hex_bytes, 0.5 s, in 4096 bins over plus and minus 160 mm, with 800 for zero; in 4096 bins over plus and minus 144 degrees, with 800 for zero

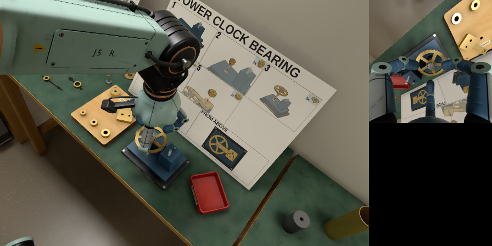R 26 521 325, 0 100 0, 24 0 97, 48, tips 0 -33 133, 28 16 133, -27 16 133. Base. Camera 612, 16 81 56, 98 -19 0

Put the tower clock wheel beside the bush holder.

7FB8219147FE7FD7FFCC58008677FB7A17C880184D7CB7FF800800800
